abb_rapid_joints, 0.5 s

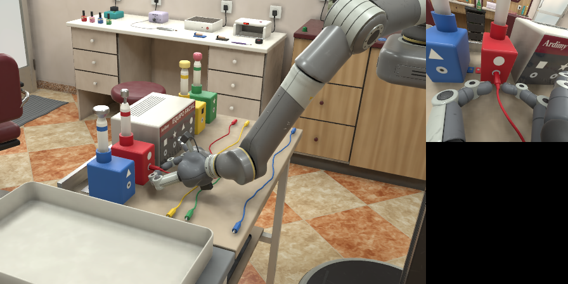R joints -70 87 -23 77 99 -51 82, 649 412 40, 93 -10 -37, -6 -99 13, 17, tips 0 -21 158, 30 123 159, 0 19 160, -30 125 157. Torso joints 914. Camera 77 1376 651, 36 -83 -42, -91 -42 5
MoveAbsJ [-69.6,87.3,-22.5,77.5,98.7,-51.0,82.4], vmax, fine, tool0;
g_MoveTo 16.9;
Set_thumb [0.0,-21.1,157.8];
Set_index [30.3,122.5,159.0];
Set_middle [0.0,19.0,159.8];
Set_ring [-30.3,124.6,156.9];
Set_torso [913.8];

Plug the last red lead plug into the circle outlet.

MoveAbsJ [-69.0,78.5,-19.3,85.9,101.2,-47.2,77.2], vmax, fine, tool0;
g_MoveTo 19.4;
Set_thumb [0.0,-22.1,157.8];
Set_index [30.3,125.5,156.1];
Set_middle [0.0,20.8,159.8];
Set_ring [-30.3,124.3,157.3];
